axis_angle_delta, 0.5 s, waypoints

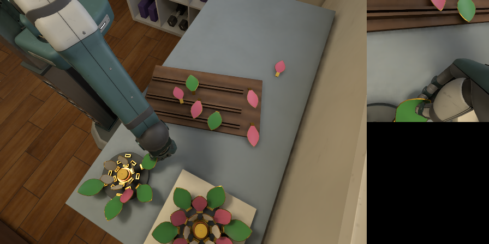R 528 -203 78, -38 -47 -80, 50 62 -60, 2, tips 15 37 124, 21 53 126, 4 54 125. Base. Camera 701 -266 710, -21 32 -92, 89 46 -4

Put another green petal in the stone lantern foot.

position: 0.0 0.0 0.0; rotation: 0.27 0.64 0.72 0.4; gripper: 1.4; thumb: 0.0 -0.4 0.0; index: 0.0 0.9 0.0; middle: 0.0 0.8 0.0
base: 0.0 0.0 0.0
